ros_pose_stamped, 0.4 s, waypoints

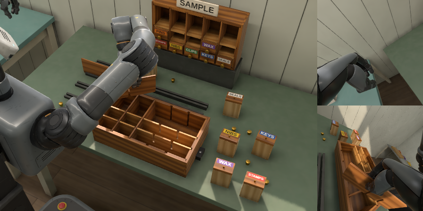R 491 -147 195, -5 -4 -100, -62 -78 6, 1, tips 16 37 123, 24 54 125, 6 54 124, -13 42 57. L 481 538 265, 0 0 -100, -97 -26 0, 20, tips 17 -29 124, 25 -65 125, 6 -65 124, -13 -40 66. Base. Camera -298 -806 1164, 56 39 -73, 57 -82 0
right_pose: {position: {x: 0.4911, y: -0.1468, z: 0.1947}, orientation: {x: 0.944, y: -0.327, z: -0.015, w: 0.028}}
right_gripper: {position: 0.0010}
right_thumb: {thumb_x: 0.0164, thumb_y: 0.0368, thumb_z: 0.1232}
right_index: {index_x: 0.0241, index_y: 0.0543, index_z: 0.1251}
right_middle: {middle_x: 0.0056, middle_y: 0.0544, middle_z: 0.1239}
right_ring: {ring_x: -0.0135, ring_y: 0.0420, ring_z: 0.0572}
left_pose: {position: {x: 0.4807, y: 0.5376, z: 0.2647}, orientation: {x: -0.793, y: 0.610, z: -0.002, w: 0.000}}
left_gripper: {position: 0.0200}
left_thumb: {thumb_x: 0.0169, thumb_y: -0.0287, thumb_z: 0.1236}
left_index: {index_x: 0.0252, index_y: -0.0653, index_z: 0.1249}
left_middle: {middle_x: 0.0056, middle_y: -0.0650, middle_z: 0.1245}
left_ring: {ring_x: -0.0131, ring_y: -0.0403, ring_z: 0.0663}
base: {forward: 0.0000, left: 0.0000, turn_left: 0.000}

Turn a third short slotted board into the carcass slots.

right_pose: {position: {x: 0.4878, y: -0.2684, z: 0.1933}, orientation: {x: 0.994, y: -0.102, z: -0.008, w: 0.036}}
right_gripper: {position: 0.0003}
right_thumb: {thumb_x: 0.0183, thumb_y: 0.0521, thumb_z: 0.1179}
right_index: {index_x: 0.0231, index_y: 0.0454, index_z: 0.1218}
right_middle: {middle_x: 0.0056, middle_y: 0.0484, middle_z: 0.1209}
right_ring: {ring_x: -0.0133, ring_y: 0.0417, ring_z: 0.0574}
left_pose: {position: {x: 0.4802, y: 0.5376, z: 0.2649}, orientation: {x: -0.793, y: 0.610, z: -0.002, w: 0.001}}
left_gripper: {position: 0.0203}
left_thumb: {thumb_x: 0.0170, thumb_y: -0.0280, thumb_z: 0.1236}
left_index: {index_x: 0.0253, index_y: -0.0655, index_z: 0.1249}
left_middle: {middle_x: 0.0056, middle_y: -0.0650, middle_z: 0.1244}
left_ring: {ring_x: -0.0133, ring_y: -0.0406, ring_z: 0.0662}
